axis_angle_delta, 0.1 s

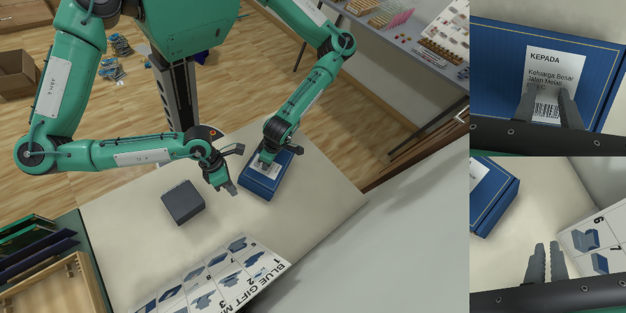R 579 -172 983, 53 23 -82, 80 -44 40, 8. L 545 34 890, 6 2 -100, 37 -93 0, 30. Base. Camera 749 -364 1613, -36 37 -86, 61 79 9

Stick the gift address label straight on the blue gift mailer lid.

right position: 0.0 0.0 0.0; rotation: -0.91 -0.25 0.32 0.1; gripper: 0.9
left position: -1.2 -0.5 1.3; rotation: -0.90 -0.35 0.24 0.1
base: 0.0 0.0 0.0
